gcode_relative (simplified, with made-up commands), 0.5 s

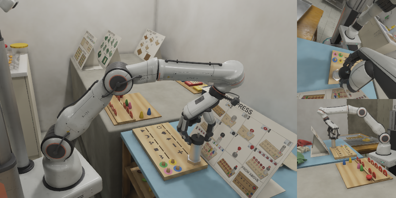R 505 -329 963, 13 -11 -99, -71 68 -17, 50, tips 22 31 176, 35 101 178, 9 102 178, -14 61 79, -31 59 72. Base. Camera -196 -792 1520, 60 67 -44, 76 -65 6

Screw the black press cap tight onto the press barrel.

G91 G1 X-0.6 Y-0.1 Z-0.1 A-0.2 B-0.2 C23.6 S62.7
M100 (thumb) -0.3 -8.6 0.5
M100 (index) -0.2 9.6 0.4
M100 (middle) -0.1 8.7 0.6
M100 (ring) 0.3 -2.1 3.4
M100 (little) -0.1 -1.5 3.0
